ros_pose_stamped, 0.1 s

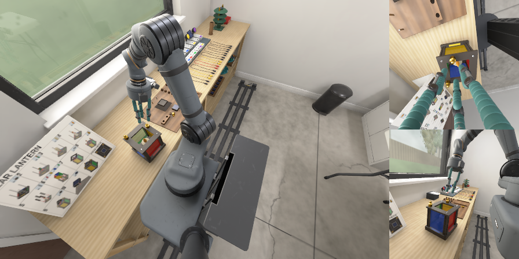R 399 -175 243, 4 28 -96, -91 -38 -14, 36. Base. Camera -31 107 839, 23 -48 -85, -90 -43 0
pose: {position: {x: 0.3993, y: -0.1754, z: 0.2430}, orientation: {x: -0.829, y: 0.541, z: 0.061, w: 0.126}}
gripper: {position: 0.0364}
base: {forward: 0.0000, left: 0.0000, turn_left: 0.000}

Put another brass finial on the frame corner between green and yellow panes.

pose: {position: {x: 0.3989, y: -0.1774, z: 0.2358}, orientation: {x: -0.907, y: 0.418, z: 0.020, w: 0.049}}
base: {forward: 0.0000, left: -0.0002, turn_left: 0.000}
